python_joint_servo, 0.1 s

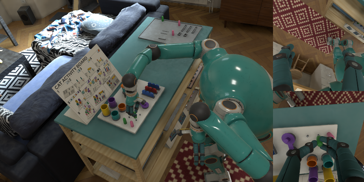R joints 127 27 -68 72 94 -96 12, 537 85 890, 3 6 -100, 48 88 6, 4, tips 0 -11 145, 12 11 146, -12 10 146. L joints 135 131 -59 135 -47 115 -46, 241 378 1007, 0 0 -100, 0 -100 0, 126, tips 0 75 145, 12 -74 147, -12 -74 147. Torso joints 323. Base. Camera 342 900 1923, 13 -68 -72, -99 -4 -14
right.servo_j([2.224, 0.477, -1.195, 1.261, 1.635, -1.676, 0.212])
right.gripper.move(0.004)
right.move_thumb(0.000, -0.011, 0.145)
right.move_index(0.012, 0.011, 0.146)
right.move_middle(-0.012, 0.010, 0.146)
left.servo_j([2.364, 2.293, -1.037, 2.353, -0.817, 2.007, -0.805])
left.gripper.move(0.126)
left.move_thumb(0.000, 0.075, 0.145)
left.move_index(0.012, -0.074, 0.147)
left.move_middle(-0.012, -0.074, 0.147)
torso.move(0.323)
base.move(0.000, 0.000, 0.000)

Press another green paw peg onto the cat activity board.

right.servo_j([2.205, 0.481, -1.198, 1.278, 1.622, -1.657, 0.219])
right.gripper.move(0.000)
right.move_thumb(0.000, 0.004, 0.138)
right.move_index(0.012, -0.002, 0.141)
right.move_middle(-0.012, -0.001, 0.141)
left.servo_j([2.364, 2.294, -1.038, 2.353, -0.817, 2.007, -0.806])
